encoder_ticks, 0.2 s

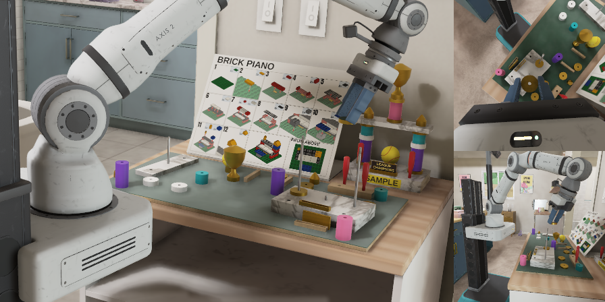R joints 31 44 66 4 96 7, 552 -281 219, -35 29 -89, 63 78 1, 36. Torso joints 485. Base. Camera -814 -917 568, 79 54 -28, 57 -82 5
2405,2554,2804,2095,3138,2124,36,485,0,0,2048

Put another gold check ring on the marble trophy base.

2432,2606,2712,2058,3180,2050,30,485,0,0,2048
